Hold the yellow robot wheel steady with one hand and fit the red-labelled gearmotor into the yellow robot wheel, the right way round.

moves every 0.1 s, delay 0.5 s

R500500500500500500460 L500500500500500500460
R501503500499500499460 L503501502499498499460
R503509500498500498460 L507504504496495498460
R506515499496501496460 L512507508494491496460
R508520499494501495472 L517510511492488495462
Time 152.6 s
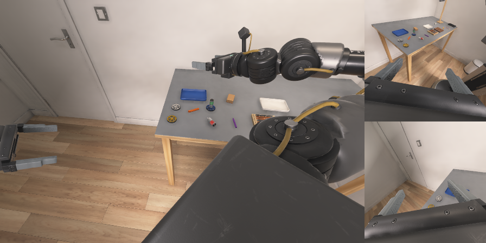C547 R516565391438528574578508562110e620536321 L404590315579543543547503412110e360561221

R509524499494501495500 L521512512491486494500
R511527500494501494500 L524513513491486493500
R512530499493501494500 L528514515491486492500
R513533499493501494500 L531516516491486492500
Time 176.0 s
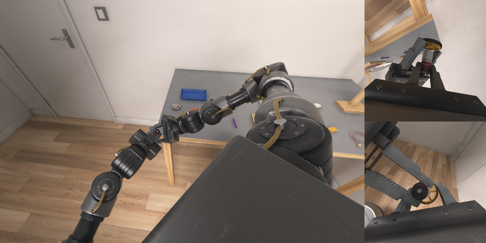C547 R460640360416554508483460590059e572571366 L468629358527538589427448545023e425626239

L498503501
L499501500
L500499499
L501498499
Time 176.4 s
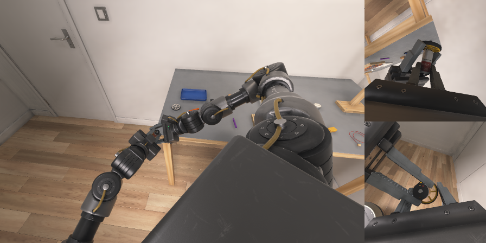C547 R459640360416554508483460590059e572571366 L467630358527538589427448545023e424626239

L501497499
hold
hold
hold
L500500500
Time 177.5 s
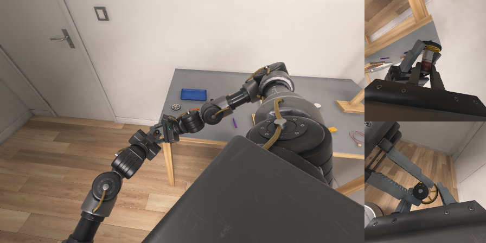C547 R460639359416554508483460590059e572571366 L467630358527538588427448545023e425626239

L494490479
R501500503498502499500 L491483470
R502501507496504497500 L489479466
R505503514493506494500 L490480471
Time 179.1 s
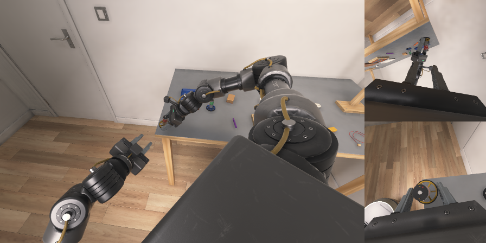C547 R472650390439578509508495600059e568566369 L461616337527538588427448545033e415629229

R502513504
R501507501
R500504500
R500502500
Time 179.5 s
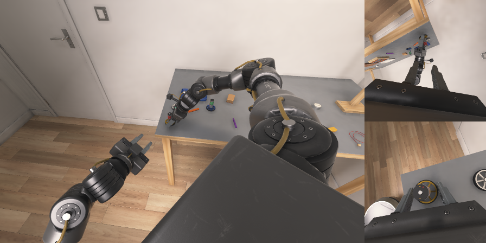C547 R476661402446584509518501598059e561570371 L461616338527538588427448545033e416629229

hold
hold
R500501500500501500517
hold
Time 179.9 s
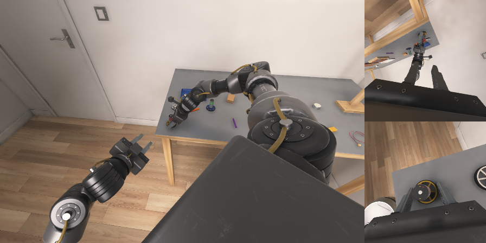C547 R477665404446584510518500598059e559572371 L461616338527538588427448545033e415629229

R500501499500500500500
R499501498
R500500498
R504493497
R509484498
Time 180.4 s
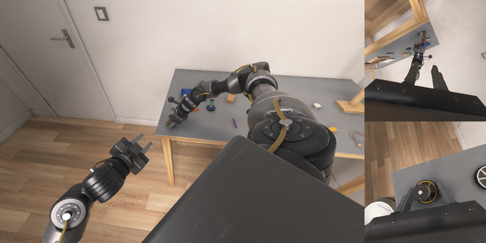C547 R477665404446584510518500598064e560572371 L461616338527538588427448545033e415629229

R515475499e518482498
R519468498
R520465498
R519467498
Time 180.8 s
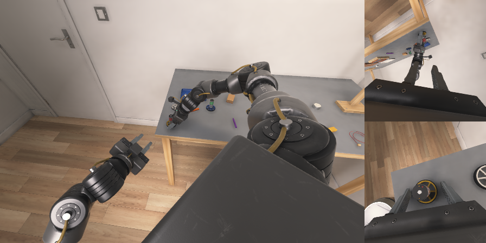C547 R477665403446584510518500598076e561572370 L461616338527538588427448545033e415629229

R514473500
R510480501
R505490500
hold
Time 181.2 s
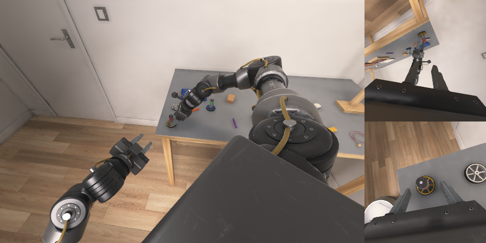C547 R484654403446584510518500598076e571564368 L461616338527538588427448545033e415629229

hold
hold
hold
hold
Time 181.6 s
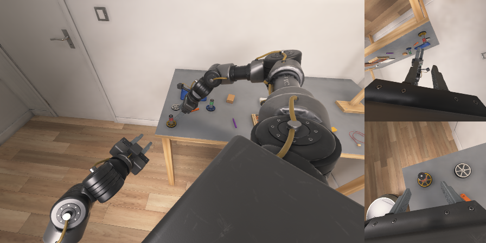C547 R490643403446584510518500598076e577560366 L461616338527538588427448545033e415629229

hold
hold
hold
hold
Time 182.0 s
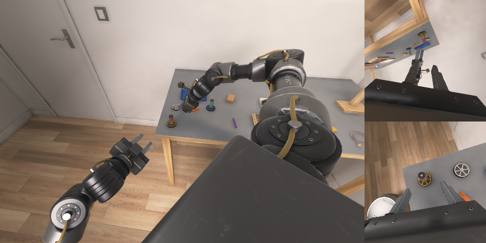C547 R490643403446584510518500598076e576560366 L461616338527538588427448545033e415629229

hold
hold
hold
hold
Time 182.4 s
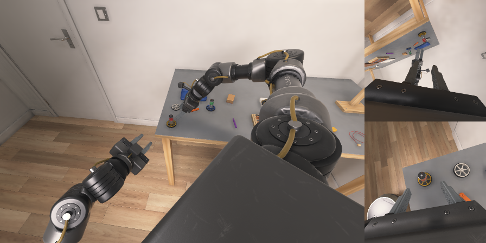C547 R490643403446584510518500598076e576560366 L461616338527538588427448545033e415629229

done
